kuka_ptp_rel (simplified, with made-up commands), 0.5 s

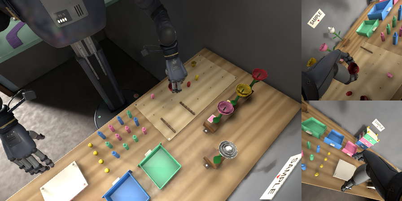R joints 43 82 -63 133 -141 59 -117, 430 -310 214, 0 0 -100, 100 0 0, 96, tips 15 -12 123, 21 106 124, 4 106 125, -13 107 122, -28 104 102. L joints -7 36 -9 127 26 -72 16, 423 242 130, 0 -1 -100, -97 23 0, 34, tips 15 -22 124, 24 -70 125, 6 -70 125, -10 -41 57, -21 -41 52. Torso joints 820. Base. Camera 772 -32 742, -48 21 -85, 54 84 -10

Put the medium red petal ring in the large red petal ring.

L: PTP_REL {A1 5.39, A2 8.80, A3 10.26, A4 -10.86, A5 15.80, A6 1.32, A7 -6.11}
L: GRIP(18.8)
L: SET_ring({ring_x 0.4, ring_y -1.7, ring_z -0.8})
